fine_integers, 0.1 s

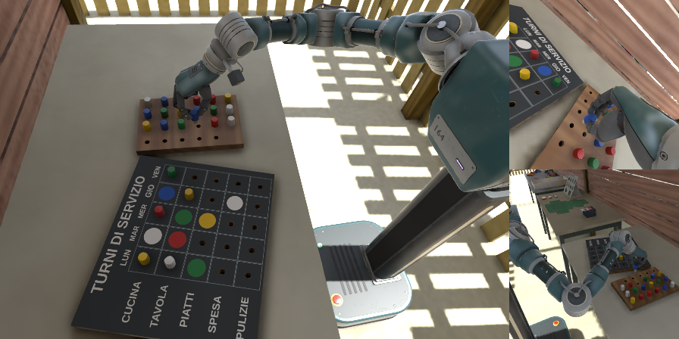R 577 -275 116, 0 1 -100, 100 4 0, 12, tips 15 34 123, 23 62 125, 6 61 125, -10 42 56, -22 42 51. Base. Camera 574 315 715, -16 -55 -82, -98 18 7
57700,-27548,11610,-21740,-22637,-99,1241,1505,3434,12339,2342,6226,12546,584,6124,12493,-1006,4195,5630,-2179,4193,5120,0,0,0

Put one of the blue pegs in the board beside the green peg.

58508,-21962,12129,-20721,-23551,-93,48,1629,4710,11937,2224,5459,12324,542,5563,12264,-1051,4142,5681,-2141,4194,5120,0,1,2
